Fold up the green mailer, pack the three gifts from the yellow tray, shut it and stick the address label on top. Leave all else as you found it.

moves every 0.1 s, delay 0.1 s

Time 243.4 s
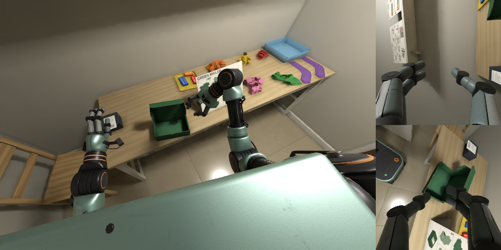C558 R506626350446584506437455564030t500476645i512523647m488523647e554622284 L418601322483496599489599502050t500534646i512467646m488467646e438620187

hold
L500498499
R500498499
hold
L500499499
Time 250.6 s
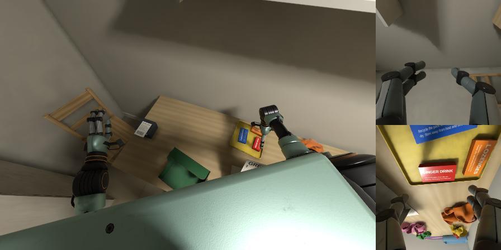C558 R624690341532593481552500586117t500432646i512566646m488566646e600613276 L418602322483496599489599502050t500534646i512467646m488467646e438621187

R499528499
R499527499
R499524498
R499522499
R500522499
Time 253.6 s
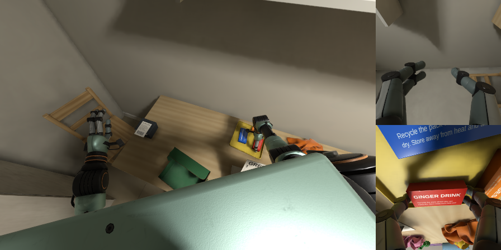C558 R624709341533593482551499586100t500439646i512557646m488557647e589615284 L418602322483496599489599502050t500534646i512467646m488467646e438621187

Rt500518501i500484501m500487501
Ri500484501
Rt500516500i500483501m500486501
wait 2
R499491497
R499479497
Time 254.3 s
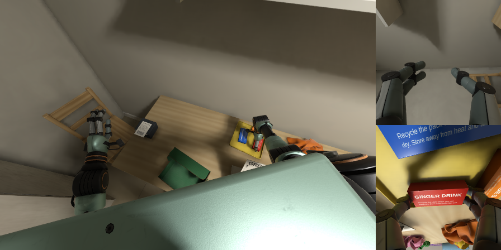C558 R624708341532593482551499586094t500443646i512555646m488555647e590616283 L418602322483496599489599502050t500534646i512467646m488467646e438621187

R501464499
R500454499
R500449498
R497451500500499501500
R486468510503493502500
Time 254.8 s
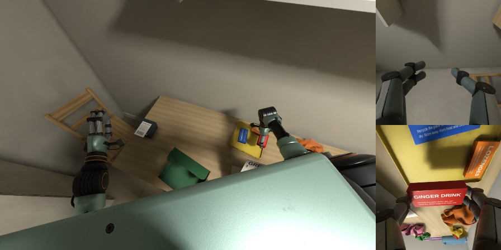C558 R623686341532593482550499586094t500443646i512554646m488554647e602611275 L418602322483496599489599502050t500534646i512467646m488467646e438621187

R472485521506486504500
R460492529509481505500
R454489533511478505500
R451484533512476504500
R452481530513477504500
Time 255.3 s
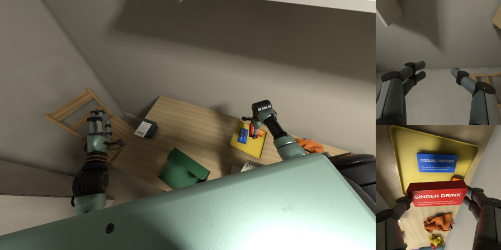C558 R603679357526596508518487598094t500443646i512554646m488554647e598615273 L418602322483496599489599502050t500534646i512467646m488467646e438621187

R452477528514478503500
R453474526514479503500
R452470525515479502500
R453467522515480501500
R454463520516481500500
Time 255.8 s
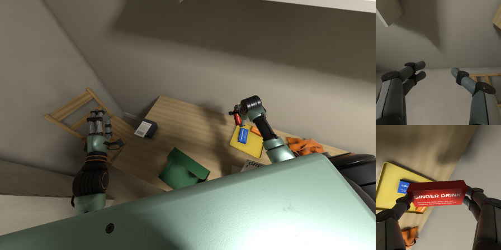C558 R576664372513590542480461590094t500442645i512554646m488554647e590620272 L418602322483496599489599502050t500534646i512467646m488467646e438621187

R457461517516482500500
R458457514517482500500
R462456511517484499500
R463452509518485498500
R464450507518486498500
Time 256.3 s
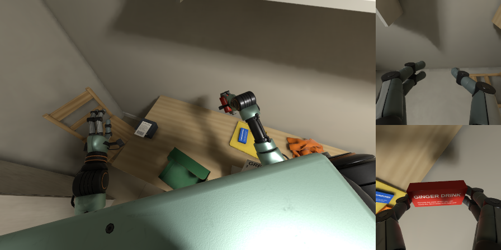C558 R555641381497573568455438564094t500442645i512554646m488554647e582624270 L418602322483496599489599502050t500534646i512467646m488467646e438621187

R467448504519487497500
R470448501519488497500
R475452498517490497500
R481459497514492498500
R491476498508496499500
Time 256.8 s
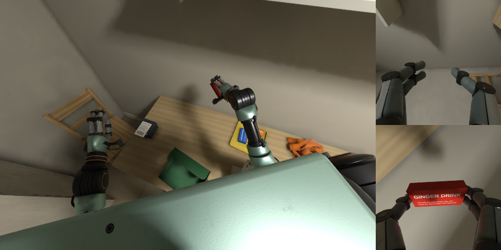C558 R540615382485549586441426532094t500442645i512554646m488554647e575626268 L418602322483496599489599502050t500534646i512467646m488467646e438621187

hold
R500499499
hold
R500499498
B497503502
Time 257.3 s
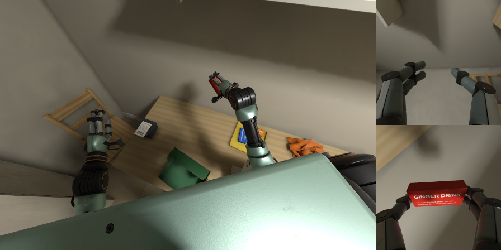C558 R539613382484547587441425529094t500442645i512554646m488554647e574627268 L418602322483496599489599502050t500534646i512467646m488467646e438621187

B490509507
B483517511
B476524516
B471529520
B465534524
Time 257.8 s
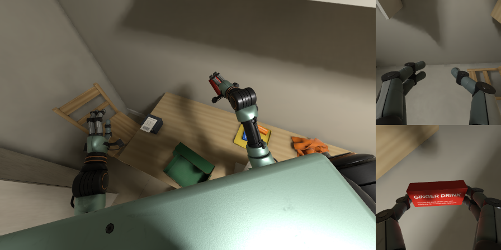C559 R539613381484547587441425529094t500442645i512554646m488554647e574627267 L418602321483496599489599502050t500534646i512467646m488467646e437621186

B460538527
B456542530
B453545532
B452546533
B449548534
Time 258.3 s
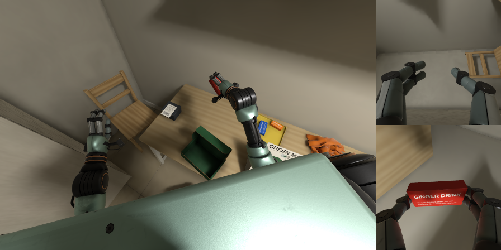C558 R539613382484547587441425530094t500442645i512554646m488554647e574626267 L418602321483496599489599502050t500534646i512467646m488467646e438621186

B449548534
B451546534
B452545533
B455543530
B459539528
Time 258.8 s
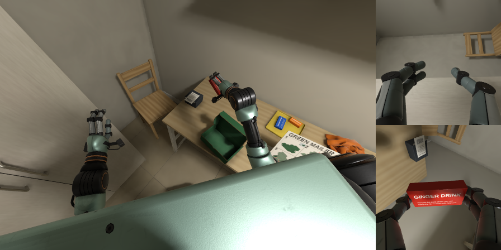C558 R539613382484547587440425530094t500442645i512554646m488554647e574627268 L418602322483496599489599502050t500534646i512467646m488467646e438621188

Rt500518500i500486500m500488500 B464534525
B470529521
B475525517
B482518513
B488512508
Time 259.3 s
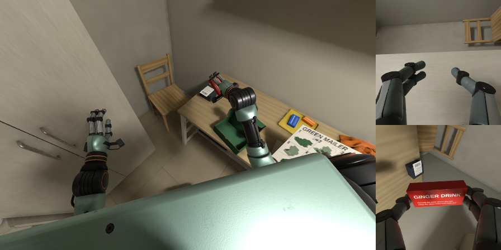C558 R539613382484547587440425529094t500442645i512554646m488554647e575627269 L418602322483496599489599502050t500534646i512467646m488467646e438621188

hold
hold
hold
hold
hold
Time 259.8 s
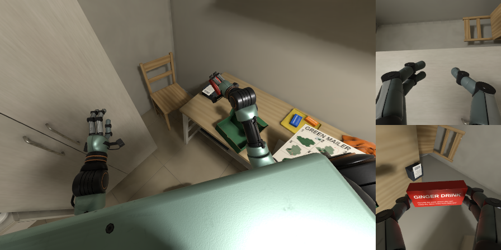C558 R539614382484547587441425530094t500442645i512554646m488554647e574626267 L417602322483497599489599502050t500534646i512467646m488467646e437621186

hold
R504513494496502498500
R512531493490504496500
R517544492486506494500
R520551490484507493500
